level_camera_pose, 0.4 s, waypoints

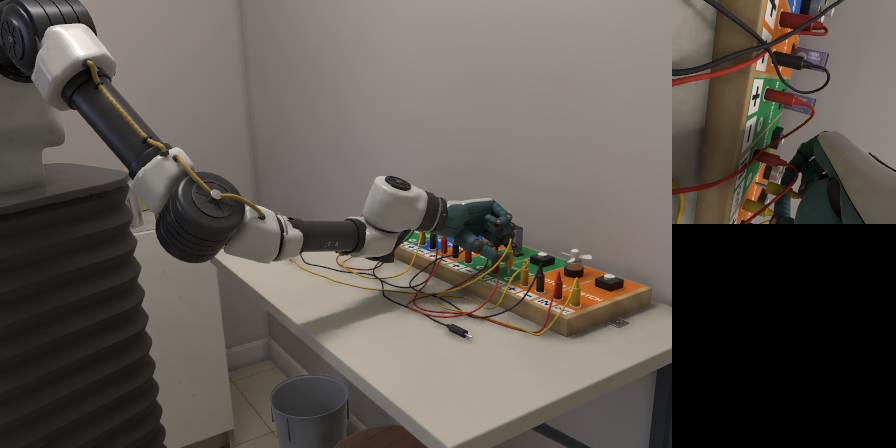R 272 333 913, 73 47 -49, 57 -4 82, 1, tips 17 35 106, 19 56 108, 7 44 66, -10 42 59, -22 41 53. Base. Camera 1261, -1 28 96, 100 5 0
R568583478573547451557496582001t500500500i500500500m500500500r500500500l500500500 B500500500

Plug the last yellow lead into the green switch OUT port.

R568586479573547451558494581000t500503499i500497498
